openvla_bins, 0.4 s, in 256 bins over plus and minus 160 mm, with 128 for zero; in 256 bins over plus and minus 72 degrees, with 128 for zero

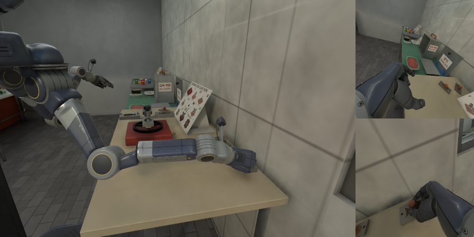R 256 153 692, 30 30 91, 93 13 -35, 8, tips 14 31 124, 15 63 125, 6 44 64, -10 41 57, -21 40 52. L -471 -234 1266, 77 46 45, 33 31 -89, 48, tips 14 -4 124, 15 -90 126, 6 -44 74, -10 -40 66, -21 -39 59. Base. Camera 443, 0 -95 -33

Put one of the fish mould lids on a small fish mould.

85 86 167 128 103 119 0 128 128 128 128 128 128 128 129 127 127 130 127 128 129 128 128 128 128 128 128 128 127 128 128 128 128 128 128 128 128 128 128 128 128 128 128 128 128 128 128
